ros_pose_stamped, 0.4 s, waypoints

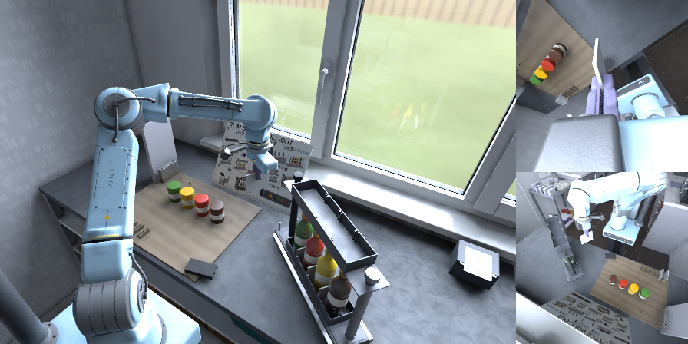R 528 -54 358, -1 1 -100, -48 -87 0, 2. Base. Camera -81 -438 886, 69 43 -58, 54 -84 1
pose: {position: {x: 0.5276, y: -0.0538, z: 0.3580}, orientation: {x: -0.968, y: 0.250, z: 0.005, w: 0.002}}
gripper: {position: 0.0025}
base: {forward: 0.0000, left: 0.0000, turn_left: 0.000}

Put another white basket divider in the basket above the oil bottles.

pose: {position: {x: 0.5755, y: -0.2043, z: 0.3806}, orientation: {x: -0.946, y: 0.324, z: 0.000, w: 0.002}}
gripper: {position: 0.0000}
base: {forward: 0.0000, left: 0.0001, turn_left: 0.000}
